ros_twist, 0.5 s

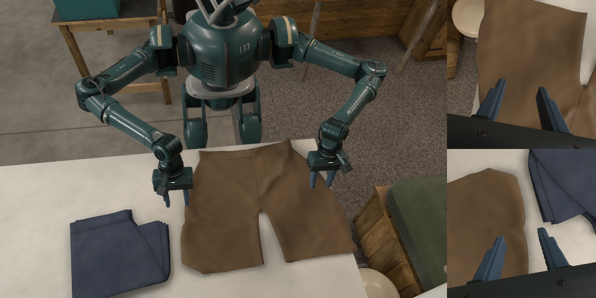R 560 -202 172, 27 0 -96, -4 -100 -1, 46. L 530 261 139, 29 -5 -96, 0 -100 5, 44. Base. Camera 1025 -118 1086, -57 7 -82, 12 99 0

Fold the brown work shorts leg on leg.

right_twist: {linear: {x: 0.015, y: -0.003, z: -0.025}, angular: {x: 0.01, y: -0.04, z: -0.08}}
right_gripper: {position: 0.049}
left_twist: {linear: {x: -0.130, y: -0.163, z: -0.005}, angular: {x: 0.05, y: 0.13, z: -0.07}}
left_gripper: {position: 0.047}
cmd_vel: {linear: {x: 0.000, y: 0.000}, angular: {z: 0.000}}
